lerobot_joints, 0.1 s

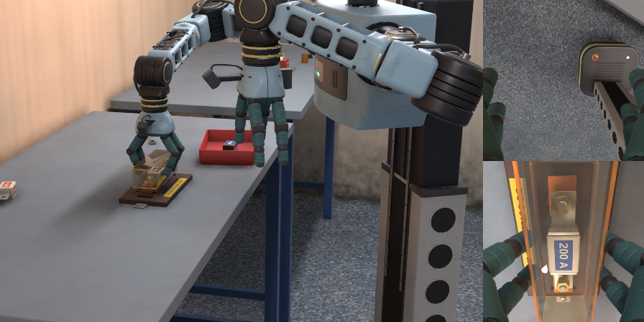R joints 91 48 -105 105 87 -76 85, 457 -186 906, 0 0 -100, 89 -45 0, 49, tips 19 -31 130, 19 34 131, -19 34 131, -19 -31 131. L joints 91 86 -68 121 -78 110 -53, 363 359 1105, 0 0 -100, 0 -100 0, 112, tips 19 66 131, 19 -66 131, -19 -66 131, -19 66 131. Torso joints 719. Base. Camera 686 1547 1466, -23 -93 -30, -97 24 0
{"right_j1.pos": 91.0, "right_j2.pos": 47.9, "right_j3.pos": -105.2, "right_j4.pos": 105.5, "right_j5.pos": 86.5, "right_j6.pos": -75.8, "right_j7.pos": 84.7, "right_grip.pos": 44, "right_thumb_x.pos": 18.6, "right_thumb_y.pos": -31.2, "right_thumb_z.pos": 129.9, "right_index_x.pos": 18.6, "right_index_y.pos": 33.9, "right_index_z.pos": 130.8, "right_middle_x.pos": -18.6, "right_middle_y.pos": 33.9, "right_middle_z.pos": 130.9, "right_ring_x.pos": -18.6, "right_ring_y.pos": -31.3, "right_ring_z.pos": 130.5, "left_j1.pos": 91.0, "left_j2.pos": 85.8, "left_j3.pos": -67.9, "left_j4.pos": 120.7, "left_j5.pos": -77.8, "left_j6.pos": 109.7, "left_j7.pos": -53.0, "left_grip.pos": 100, "left_thumb_x.pos": 18.6, "left_thumb_y.pos": 66.1, "left_thumb_z.pos": 131.0, "left_index_x.pos": 18.6, "left_index_y.pos": -66.1, "left_index_z.pos": 131.1, "left_middle_x.pos": -18.6, "left_middle_y.pos": -66.1, "left_middle_z.pos": 131.1, "left_ring_x.pos": -18.6, "left_ring_y.pos": 66.1, "left_ring_z.pos": 131.0, "t1.pos": 719.4, "forward.pos": 0.0, "left.pos": 0.0, "turn_left.pos": 0.0}

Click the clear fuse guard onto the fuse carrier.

{"right_j1.pos": 90.3, "right_j2.pos": 48.1, "right_j3.pos": -105.6, "right_j4.pos": 105.8, "right_j5.pos": 85.7, "right_j6.pos": -75.0, "right_j7.pos": 85.1, "right_grip.pos": 30, "right_thumb_x.pos": 18.7, "right_thumb_y.pos": -3.1, "right_thumb_z.pos": 120.8, "right_index_x.pos": 18.6, "right_index_y.pos": -12.1, "right_index_z.pos": 109.8, "right_middle_x.pos": -18.6, "right_middle_y.pos": -11.1, "right_middle_z.pos": 110.9, "right_ring_x.pos": -18.6, "right_ring_y.pos": 10.7, "right_ring_z.pos": 111.5, "left_j1.pos": 91.0, "left_j2.pos": 85.8, "left_j3.pos": -67.9, "left_j4.pos": 120.7, "left_j5.pos": -77.8, "left_j6.pos": 109.7, "left_j7.pos": -53.0, "left_grip.pos": 100, "left_thumb_x.pos": 18.6, "left_thumb_y.pos": 66.1, "left_thumb_z.pos": 131.0, "left_index_x.pos": 18.6, "left_index_y.pos": -66.1, "left_index_z.pos": 131.1, "left_middle_x.pos": -18.6, "left_middle_y.pos": -66.1, "left_middle_z.pos": 131.1, "left_ring_x.pos": -18.6, "left_ring_y.pos": 66.1, "left_ring_z.pos": 131.0, "t1.pos": 719.4, "forward.pos": 0.0, "left.pos": -0.2, "turn_left.pos": 0.0}
